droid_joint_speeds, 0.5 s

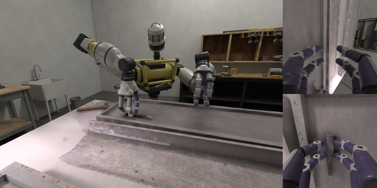R joints -19 131 17 116 -56 69 78, 557 -520 76, 0 0 -100, -70 72 0, 25, tips 29 -24 234, 29 26 234, -29 26 234, -29 -24 234. L joints 71 -5 -39 83 -141 86 14, 877 -193 216, 56 -54 -63, 45 -44 78, 50, tips 29 38 234, 29 -38 235, -29 -38 235, -29 38 235. Torso joints 551. Camera 1395 -816 488, -87 40 -30, 43 90 -3

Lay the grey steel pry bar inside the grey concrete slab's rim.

[0.00, 0.00, 0.00, 0.00, 0.00, 0.00, 0.00, 0.79, 0.000, -0.055, 0.014, 0.000, 0.067, 0.019, 0.000, 0.069, 0.019, 0.000, -0.070, 0.020, 0.00, 0.00, 0.00, 0.00, 0.00, 0.00, 0.00, 0.75, 0.000, 0.000, 0.000, 0.000, 0.000, 0.000, 0.000, 0.000, 0.000, 0.000, 0.000, 0.000, 0.000]
